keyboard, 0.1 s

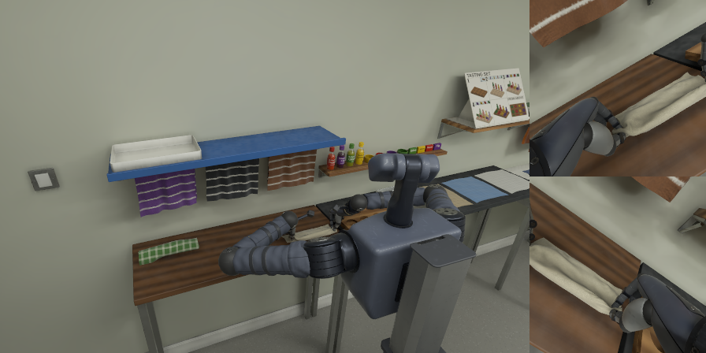R 323 933 1287, -12 99 -4, -40 -1 91, 0, tips 15 38 124, 17 52 124, 7 45 63, -10 43 56, -22 42 51. L 115 930 1213, 21 97 11, 29 5 -96, 0, tips 16 -40 123, 17 -54 124, 7 -45 63, -10 -43 56, -22 -42 51. Base. Camera 1816, 0 45 89, 100 1 0

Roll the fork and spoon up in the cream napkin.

R> r3 w1 L> a1 r3 w1
